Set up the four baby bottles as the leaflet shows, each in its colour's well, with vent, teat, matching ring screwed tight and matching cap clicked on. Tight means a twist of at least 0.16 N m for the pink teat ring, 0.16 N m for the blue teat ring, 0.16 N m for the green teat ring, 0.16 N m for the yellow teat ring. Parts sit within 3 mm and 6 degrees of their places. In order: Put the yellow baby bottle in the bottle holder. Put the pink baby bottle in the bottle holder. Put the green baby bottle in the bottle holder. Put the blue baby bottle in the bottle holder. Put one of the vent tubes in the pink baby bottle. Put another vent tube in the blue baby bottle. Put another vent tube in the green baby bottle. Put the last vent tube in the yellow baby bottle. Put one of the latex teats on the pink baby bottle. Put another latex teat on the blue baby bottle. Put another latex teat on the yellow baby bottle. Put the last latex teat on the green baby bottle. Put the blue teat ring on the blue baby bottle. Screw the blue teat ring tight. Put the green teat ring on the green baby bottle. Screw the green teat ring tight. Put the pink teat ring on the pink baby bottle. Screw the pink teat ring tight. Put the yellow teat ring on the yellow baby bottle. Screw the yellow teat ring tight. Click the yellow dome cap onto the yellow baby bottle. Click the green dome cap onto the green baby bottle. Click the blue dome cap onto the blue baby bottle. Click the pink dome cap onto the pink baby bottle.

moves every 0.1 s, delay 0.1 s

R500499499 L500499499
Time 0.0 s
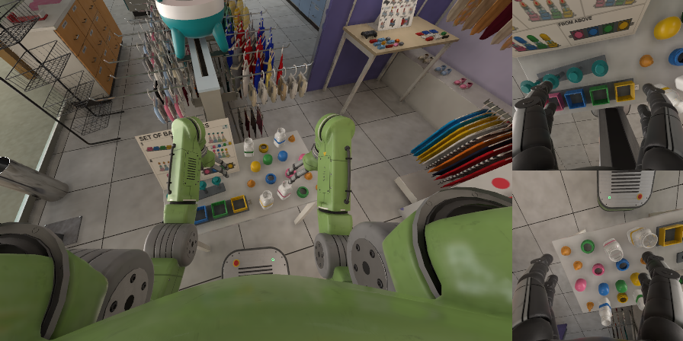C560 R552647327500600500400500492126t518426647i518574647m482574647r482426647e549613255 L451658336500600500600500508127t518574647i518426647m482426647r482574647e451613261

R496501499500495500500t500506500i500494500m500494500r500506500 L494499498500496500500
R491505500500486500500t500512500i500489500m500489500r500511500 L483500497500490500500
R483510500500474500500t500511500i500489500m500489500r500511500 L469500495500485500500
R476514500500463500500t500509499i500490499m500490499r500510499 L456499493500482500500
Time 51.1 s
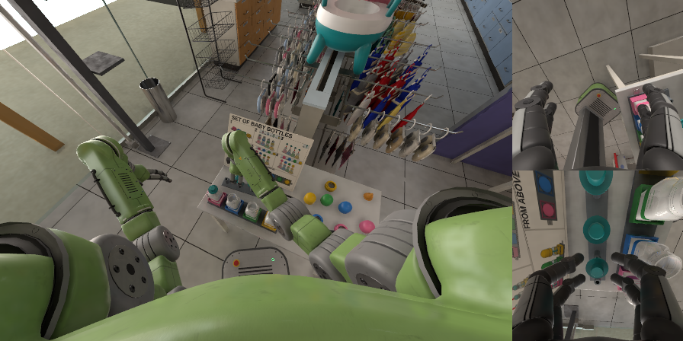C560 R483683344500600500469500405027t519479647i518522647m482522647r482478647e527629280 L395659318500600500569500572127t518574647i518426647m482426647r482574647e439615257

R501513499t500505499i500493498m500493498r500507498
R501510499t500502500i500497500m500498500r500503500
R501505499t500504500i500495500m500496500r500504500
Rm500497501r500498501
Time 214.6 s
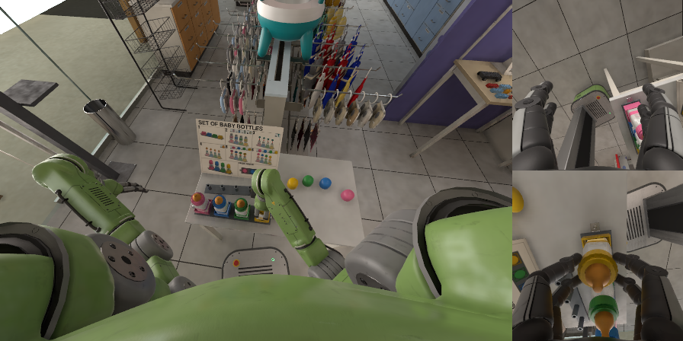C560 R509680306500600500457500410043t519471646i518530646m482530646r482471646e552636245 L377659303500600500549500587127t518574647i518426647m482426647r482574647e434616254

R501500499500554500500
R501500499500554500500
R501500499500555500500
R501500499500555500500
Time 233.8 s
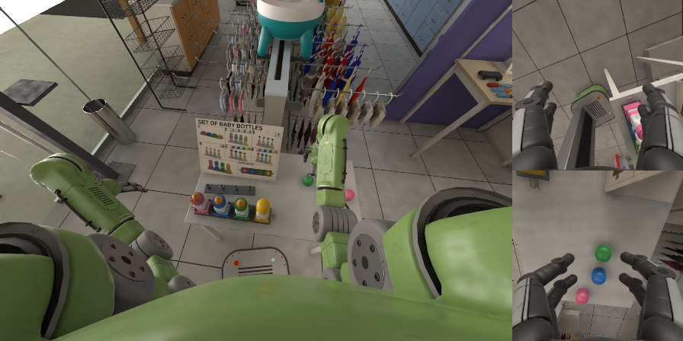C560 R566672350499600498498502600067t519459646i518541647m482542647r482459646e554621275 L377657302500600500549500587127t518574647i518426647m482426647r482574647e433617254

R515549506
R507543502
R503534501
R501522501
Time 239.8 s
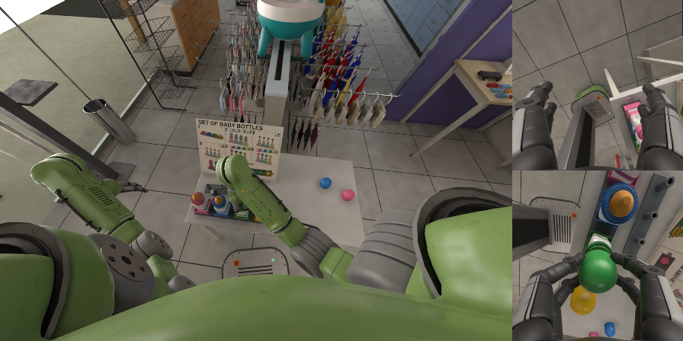C560 R484667309500600500477500597034t520475646i518526646m482529646r482471646e539625258 L377658303500600500549500587127t518574647i518426647m482426647r482574647e434617255

R501503500i502480494m502476492r502524492
R501507500i502480494m502476492r502524492
R501511499t498513496i502480494m502476492r502524492
R501513499i502480494m502476492r502524492
R501512499i502480494m502476492r502524492
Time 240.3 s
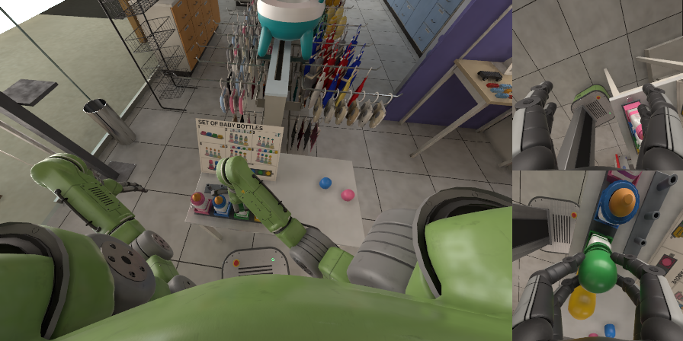C560 R484671309500600500477500597035t519475646i518526646m482529646r482471646e539628258 L377658303500600500549500587127t518574647i518426647m482426647r482574647e434617255

R501510499i502480494m502476492r502524492
R501508499i502481494m502476492r502524492
R502509499i502481494m502476492r502525492
R502511499i502481495m502476492r502525492
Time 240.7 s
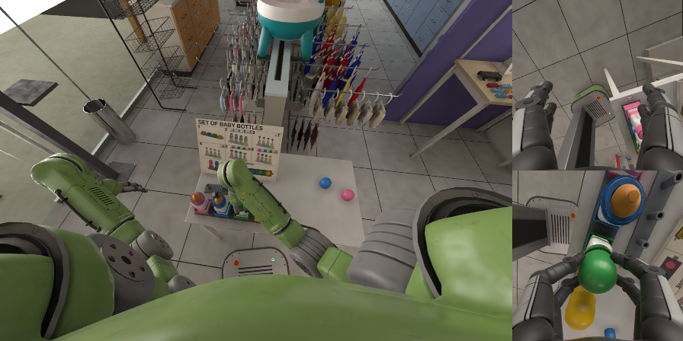C560 R484674310499600501477499597034t519475646i518525645m482529646r482471646e539629258 L377658303500600501549500587127t518574647i518426647m482426647r482574647e434617255

R502513499499500499500i502482495m502476492r502525492
R502513499t499514495i500480494m500477493r500525492
hold
hold
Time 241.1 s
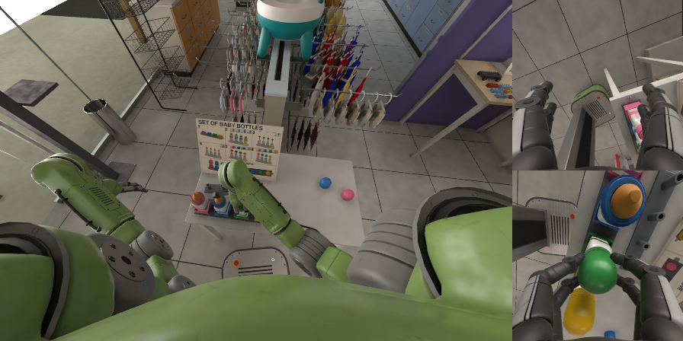C560 R484675310499600501477499597034t519475646i518526645m482529646r482471646e539630259 L377658303500600501549500587127t518574647i518426647m482426647r482574647e434617255

hold
R503504498
R503500498
R503497499
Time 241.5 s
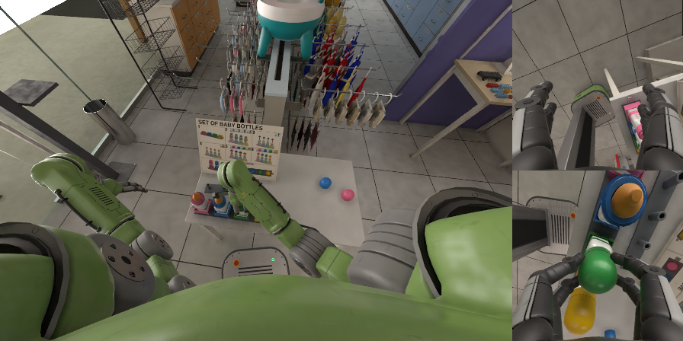C560 R484675310500600500477500597034t520475645i518526645m482529646r482471646e539629258 L377658303500600500549500587127t518574647i518426647m482426647r482574647e434617255

R502494499
R501494499
R501496498
hold
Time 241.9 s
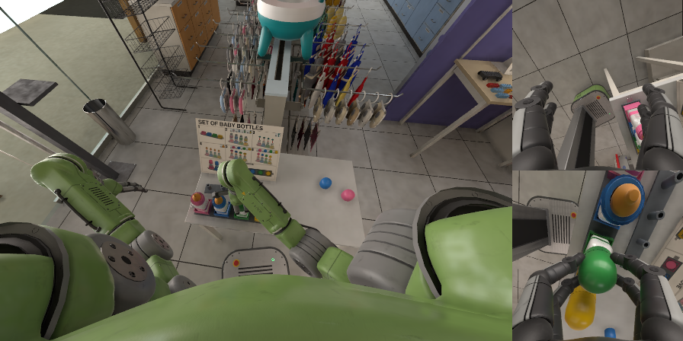C560 R484673309500600500477500597034t520475645i518526645m482529646r482471646e539629258 L377658303500600500549500587127t518574647i518426647m482426647r482574647e434617254

hold
hold
R501502499t499507498i500489497m500488497r500513497
R501504499t500499500i500499500m500499500r500501500
R501504499i500501500m500501500r500499500
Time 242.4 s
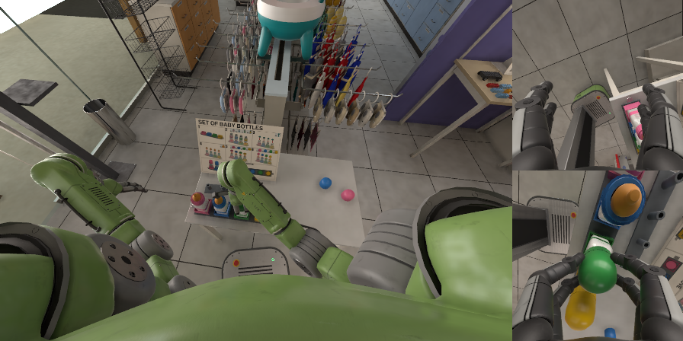C560 R484674309500600500477500597036t520474646i518526646m482529646r482470646e539629258 L377658303500600500549500587127t518574647i518426647m482426647r482574647e434617254

R501503499t500499500i500501500m500501500r500499500
Rt500498500i500502500m500502500r500499500
Rt500497500i500503500m500502500r500498500
Rt499493500i500507500m500505500r500495500
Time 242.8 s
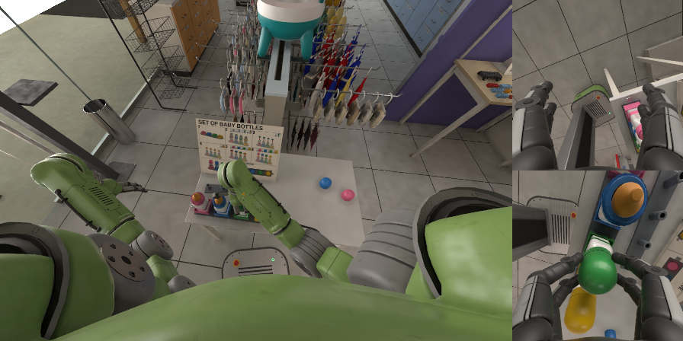C560 R484675309500600500477500597041t520472646i518529646m482532646r482468646e539629258 L377658303500600500549500587127t518574647i518426647m482426647r482574647e434617255

Rt499494501i500508501
Ri500505501m500502500r500498500
hold
R501497499t500496500i500502500m500502500r500498500
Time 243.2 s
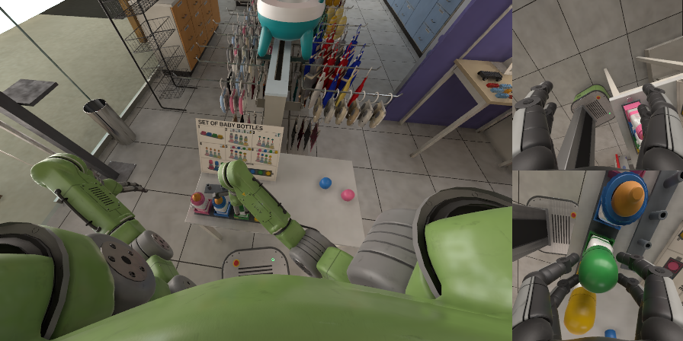C560 R484675309500600500477500597054t519466647i518536647m482536646r482464646e539629258 L377658303500600500549500587127t518574647i518426647m482426647r482574647e434617254

R502489499t500493500i500506500m500506500r500494500
R504479500
R515469505
R527465511
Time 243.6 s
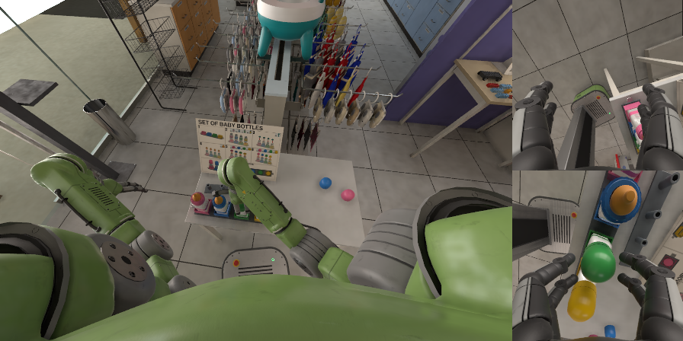C560 R487667310500600500477500597065t519459647i518541647m482541646r482459646e540626258 L377658303500600500549500587127t518574647i518426647m482426647r482574647e434617254

R542473516
R554483521
R559492524
R559497526e509488498 Le500501500
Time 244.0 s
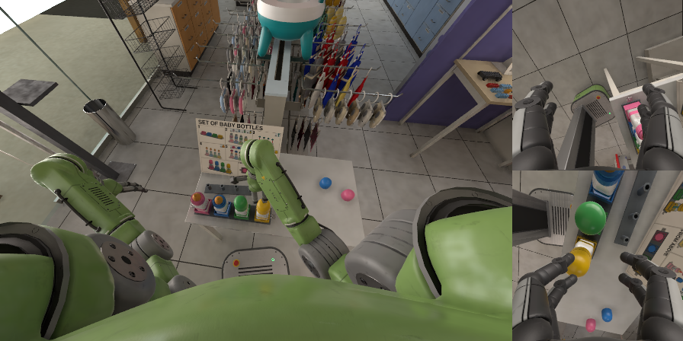C560 R507658319499600500477500597066t519459647i518541647m482541646r482459646e545620256 L377658303500600501549500587127t518574647i518426647m482426647r482574647e433617255

R559500527
R559500527
R559501525
R561500522
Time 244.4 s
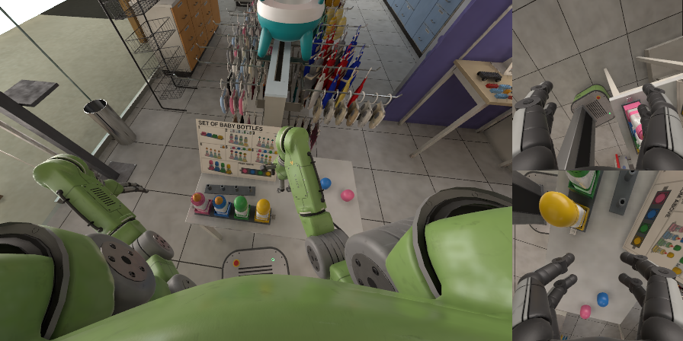C560 R532659331499600500477500597066t519459647i518541647m482541646r482459646e547618258 L377659303500600500549500587127t518574647i518426647m482426647r482574647e434618255

R562500518
R564501516
R564504515
R563508515
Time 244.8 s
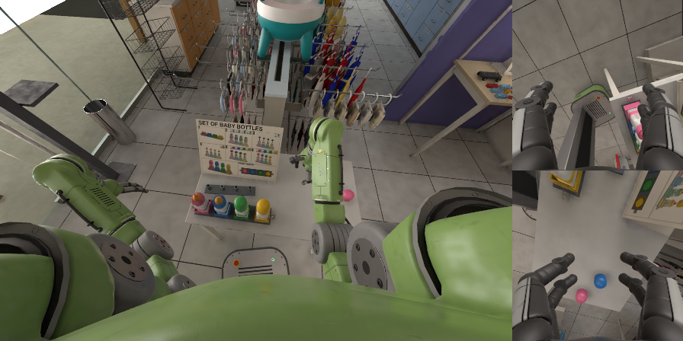C560 R559660339499600500477500597066t519459647i518541647m482541646r482459646e551617265 L377659303500600501549500587127t518574647i518426647m482426647r482574647e433618255

R560515515
R558522515
R552532514
R545540513
